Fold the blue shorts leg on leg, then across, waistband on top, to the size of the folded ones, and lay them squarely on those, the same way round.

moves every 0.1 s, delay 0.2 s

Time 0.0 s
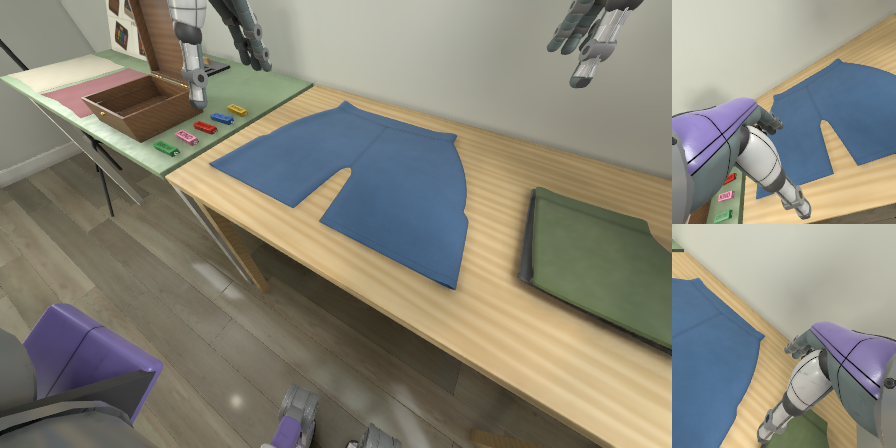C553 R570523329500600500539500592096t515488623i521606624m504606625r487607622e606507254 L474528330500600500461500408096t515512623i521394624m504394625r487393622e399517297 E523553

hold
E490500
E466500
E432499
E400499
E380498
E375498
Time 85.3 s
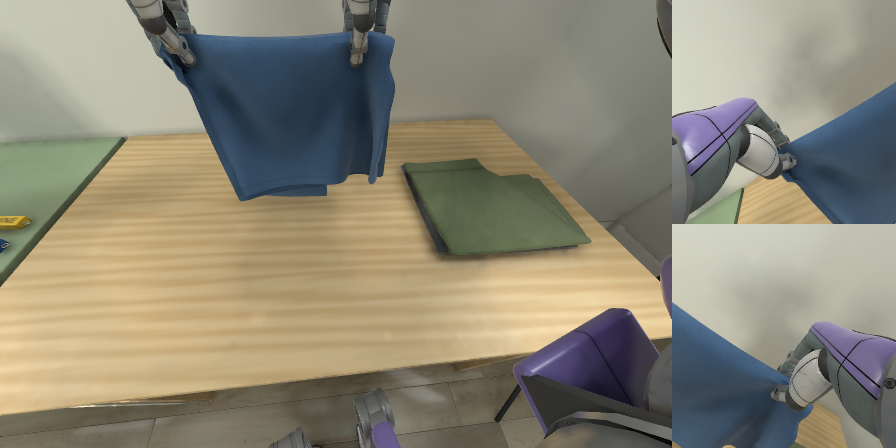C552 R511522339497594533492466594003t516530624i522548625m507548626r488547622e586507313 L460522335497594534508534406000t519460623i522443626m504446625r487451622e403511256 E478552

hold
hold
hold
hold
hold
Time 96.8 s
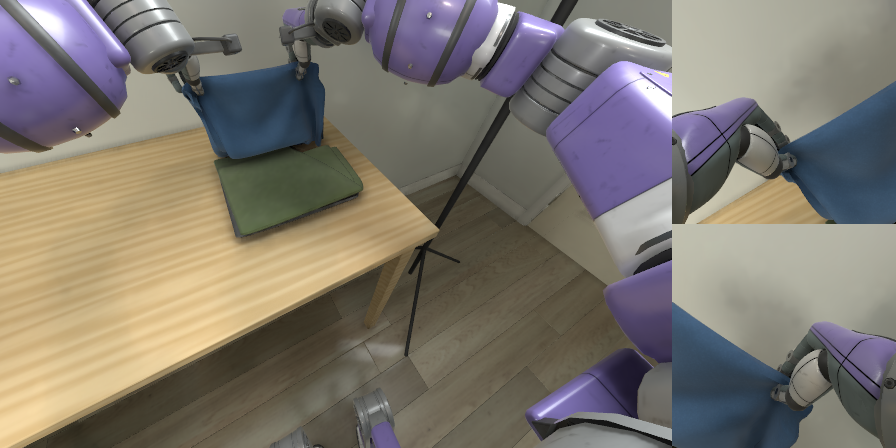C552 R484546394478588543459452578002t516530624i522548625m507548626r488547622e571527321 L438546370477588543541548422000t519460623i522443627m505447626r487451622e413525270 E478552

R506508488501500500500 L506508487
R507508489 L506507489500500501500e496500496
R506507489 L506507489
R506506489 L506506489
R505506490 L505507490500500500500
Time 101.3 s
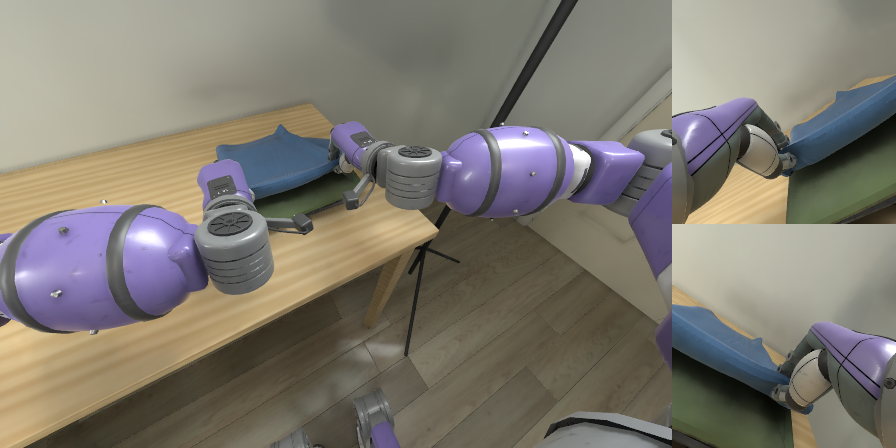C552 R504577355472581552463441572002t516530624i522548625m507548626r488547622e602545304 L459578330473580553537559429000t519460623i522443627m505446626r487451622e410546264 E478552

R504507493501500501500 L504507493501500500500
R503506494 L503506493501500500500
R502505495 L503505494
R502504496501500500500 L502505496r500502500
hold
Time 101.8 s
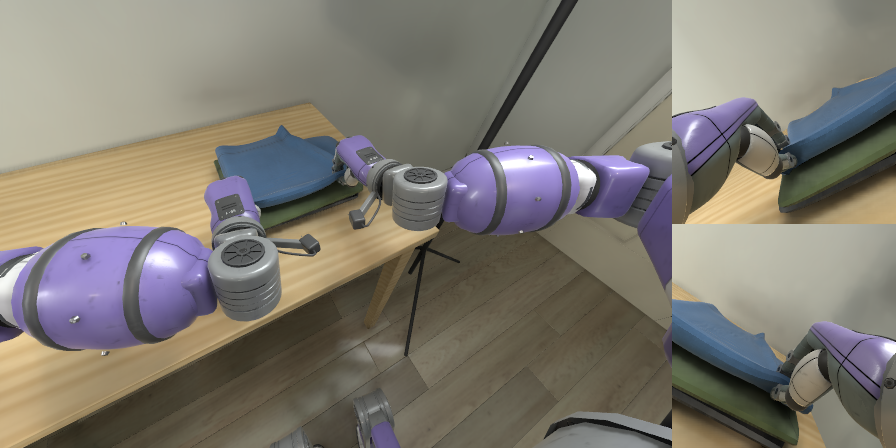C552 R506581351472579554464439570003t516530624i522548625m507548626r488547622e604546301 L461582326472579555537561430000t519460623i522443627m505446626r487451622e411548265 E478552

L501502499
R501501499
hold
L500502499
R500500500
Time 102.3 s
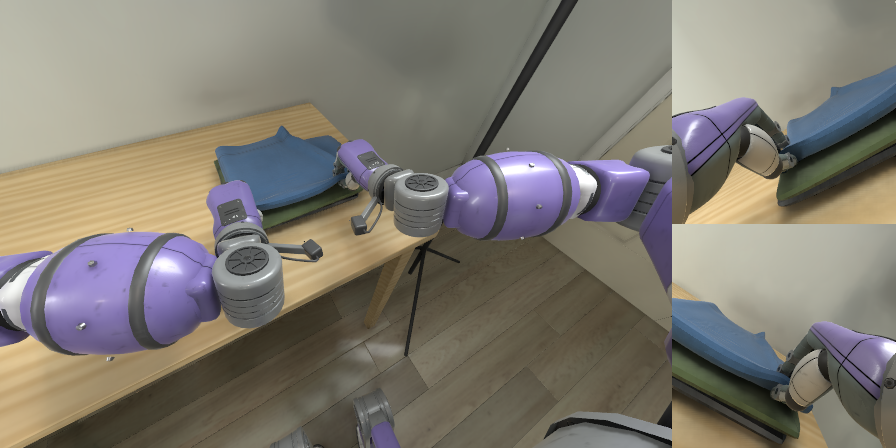C552 R507581350471579555464438570003t516530624i522549625m507549626r487547622e605547301 L462582325472579555537562430000t519460623i522443627m505446626r487451623e412549265 E478552

R500498500499500500500 L500499499
R500496500 L500497499500499501500
R501497499 L501497498499499501500
R501499498499499499500 L501498497499499500500
R500499497 L501499496499499499500
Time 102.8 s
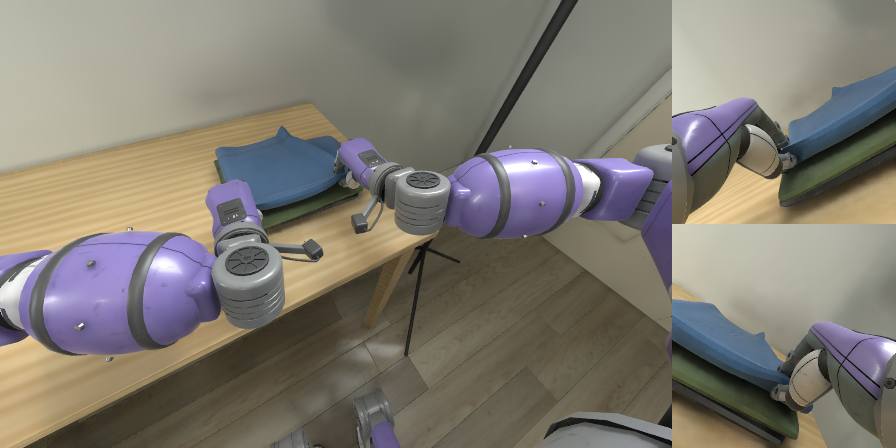C552 R507581350471579554464439570003t516531624i522548625m507548626r487547622e605547301 L462582324471579555536562430000t519460623i522443627m505446626r487452622e412549265 E478552

R500499497499499499500e501494501 L502500495499499499500
R500499497499498500500 L502500495499498499500
R501500497498498500500 L502500495498498499500
R501500497 L501500495
L501500496499499500500
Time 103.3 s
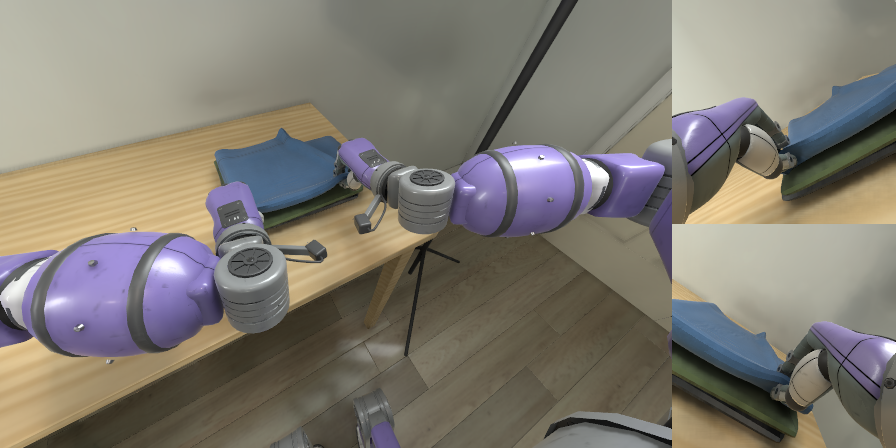C552 R507581348471580552461441570003t516531624i522548625m507548626r487547622e606545301 L463582322471580552539560430000t519460623i522443627m505446626r487452622e413550266 E478552

R500500499500500499500
L500500499
hold
hold
R500499500500499501500t503534486r500500499 L500499500500500499500t501468484i498523489m500511494r501501499
Rt502524492i498491496m498498497r499508501 Lt499481491i498513494m499502497r500493501
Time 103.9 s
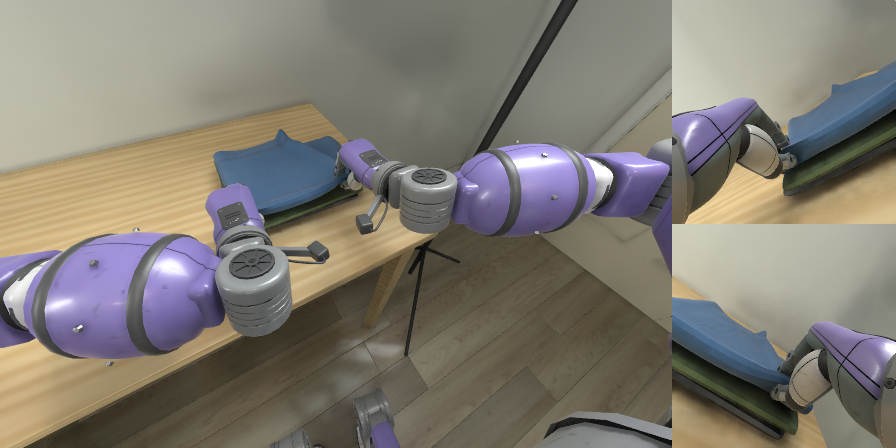C552 R507581347472581551460442571003t516531624i522548625m507548626r487547622e606544300 L463581321470581551540559430000t519460623i522443627m505446626r487452622e413550266 E478552

Rt500501499i500515502m498516501r499522501 L500499499t497506499i500492499m499486499r499479502
R500499499t499484501i500525501m499528500r499531501 L500499499t497525501i501480499m499479500r500471500
R500498499t499479501i500528499m498524500r501520499 L500498500t497529502m500477500r501480499
R500497500i499520498m499514498 L500498500t498522501i500483500r501492498
R500497500499500499500t500494500i499508499m499507499r501505499 L500497500t499508500i500493500m500494500r501494499
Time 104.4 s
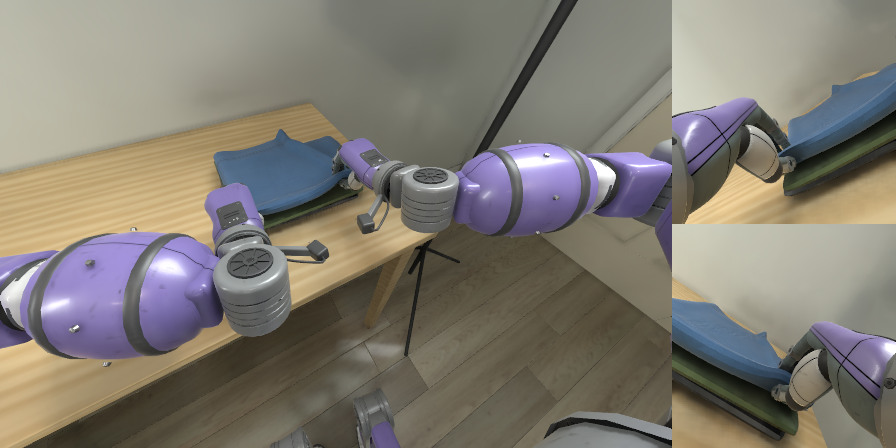C552 R507580347470581551460441570019t515529624i522562627m505564626r486568623e606544300 L463581321471581551540559430018t517467623i521435626m504433625r486432624e413550266 E478552

R500497499 L501497499499500499500t500501500
R501498499 L502497499499501499500e500513495
R501498499 L502498498e500529488
R501497498499500499500 L501498497499500500500e503534487
R501497497498500499500 L500498497498499499500e506529488
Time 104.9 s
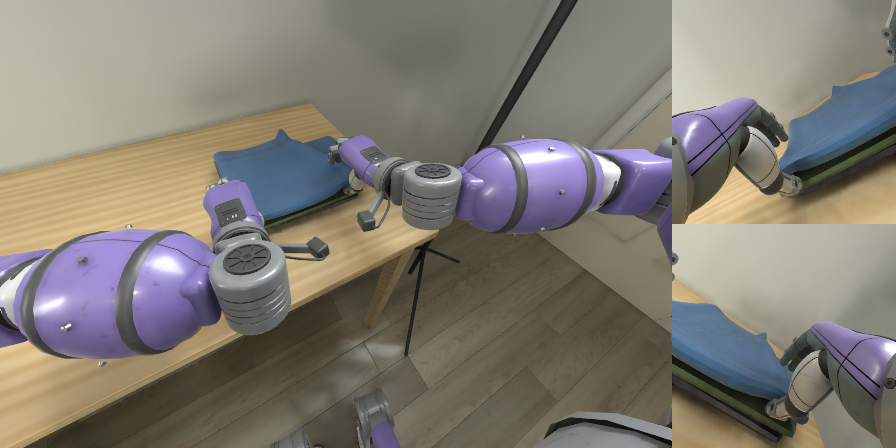C552 R507579347471582550460442571052t515513625i521580625m504580625r488581622e607543300 L464579320472582550540558429053t515487625i521420626m504419626r488419622e413552265 E478552

R502498496498500499500 L501498497498500499500e508528488
R502498496498500499500 L502498497498500499500e509529488
R502498496498500499500 L502498496e511527489
R503498496498500499500 L502498495499500499500e512525489
R503498495498500499500 L503498495498500499500e514524490
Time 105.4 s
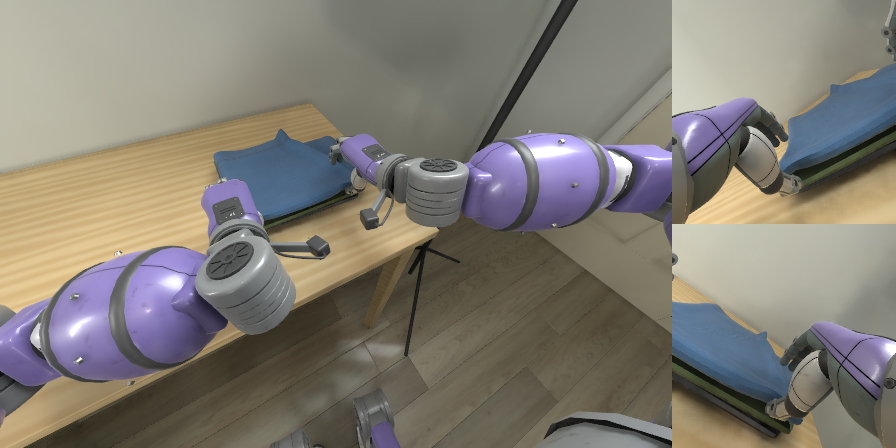C552 R508577345472583548459445572052t515513625i521580625m504580625r488581622e607542300 L464578319473584547541554427052t515487625i521420626m504420626r488419622e416568258 E478552

R502498495497500498500 L503498496498500499500e516523491
R502496496 L503497496498500499500e517521491
R502495496498500499500 L502496496e517520492
R500501500500500500500 L500501500500500500500
hold
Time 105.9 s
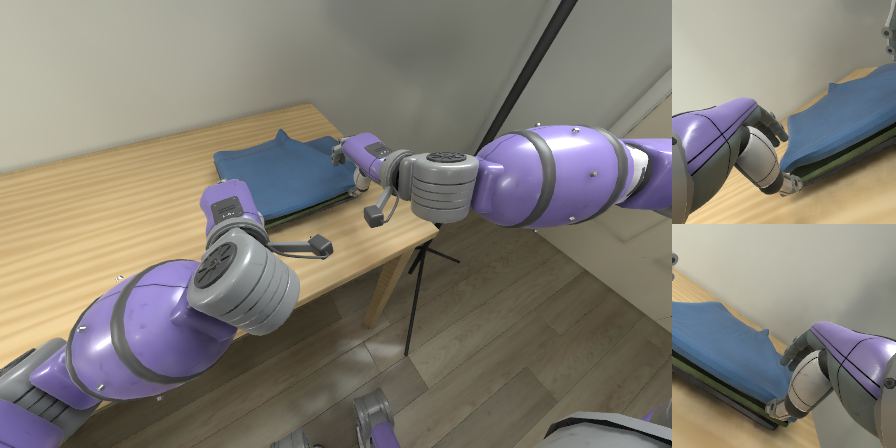C552 R510576343474586544457449575052t515513625i521580625m504580625r488581622e608540299 L465577316475586545543552426052t515487625i521420626m504420626r488419622e423580254 E478552

R499502501
hold
hold
L500500500
R499497500 L500497500e507506495
R499490500e500503496 L500491500e516511488
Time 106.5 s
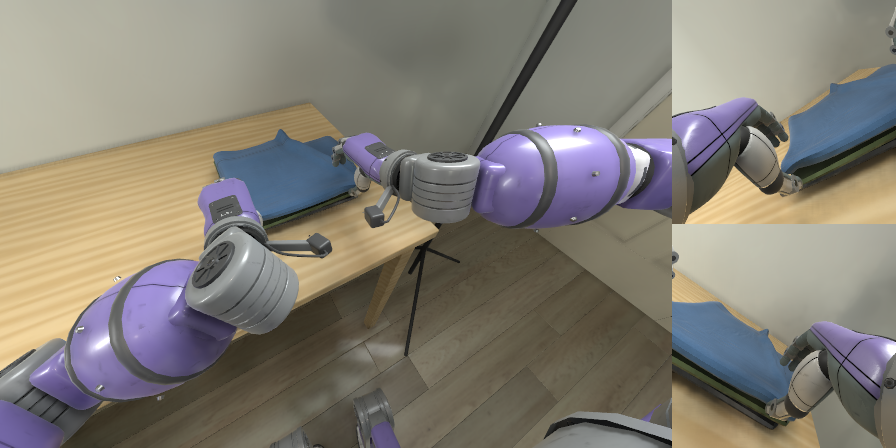C552 R510576343474586544457449575052t515513625i521580625m504580625r488581622e608540299 L465577316474586545543552426052t515487625i521420626m504420626r488419622e423580254 E478552

R500501500e500500500 L500500500500500500500
hold
L499499500
hold
hold
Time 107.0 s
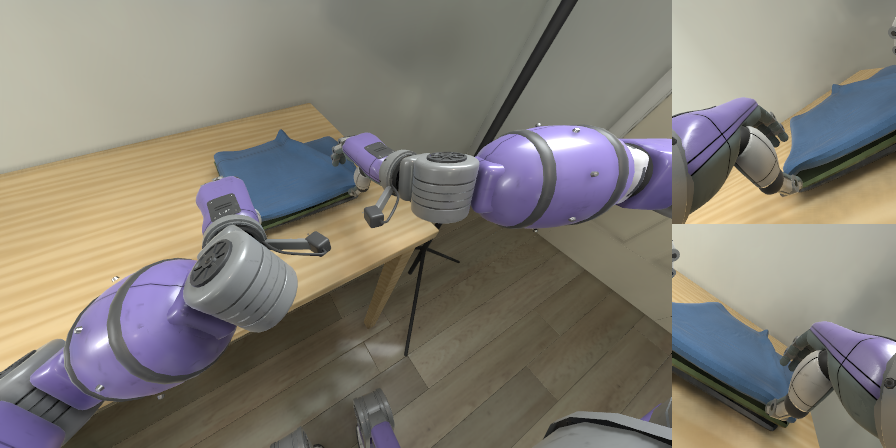C552 R510577343474586544457449575052t515513625i521580625m504580625r488581622e608540299 L464576317474585545543552426052t515487625i521420626m504420626r488419622e423580253 E478552

hold
L499499501
L497496503500501501500e494494503
L494492505499503502500e488486505
L490487507498504502500e482478506
L485481509498505503500e476470506
R500500500 L483476509498505503500e472462505
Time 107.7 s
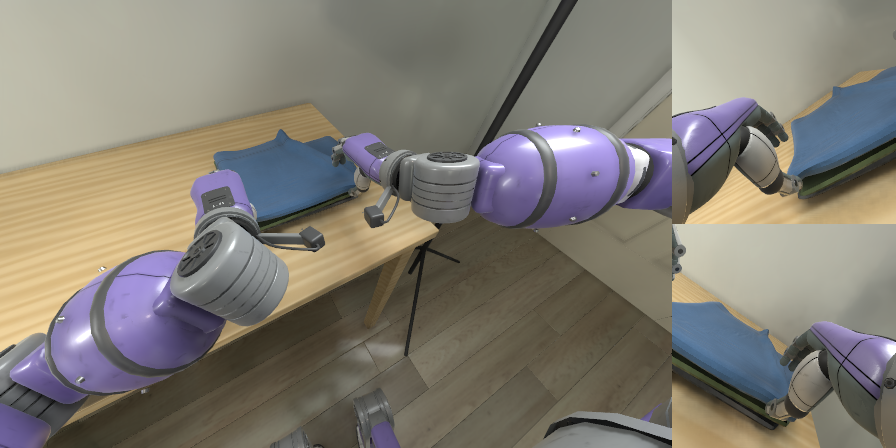C552 R510576343474586544457449575052t515513625i521580625m504580625r488581622e608540299 L463574318474585545540552424052t515487625i521420626m504420626r488419622e421577255 E478552

L481472507497505503500e471456503
L478467504497505502500e469450498
L476463499496504501500e469446493
L477459494496503500500e472444488
L479459489496503499500e475446481
